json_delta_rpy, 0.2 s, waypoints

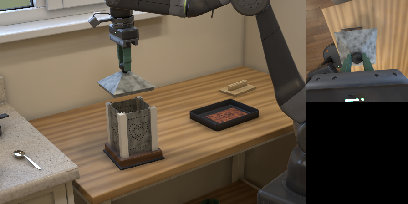R 560 267 1111, 1 0 -100, 94 -34 1, 29. Base. Camera -495 1210 1533, 66 -66 -36, -72 -70 -4

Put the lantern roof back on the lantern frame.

{"arm": {"position": {"x": -22.9, "y": 8.3, "z": -22.1}, "rotation": {"roll": 0.1, "pitch": 0.3, "yaw": 0.0}, "grip": 0.01}, "base": {"forward": 0.1, "left": -0.2, "turn_left": 0.0}}
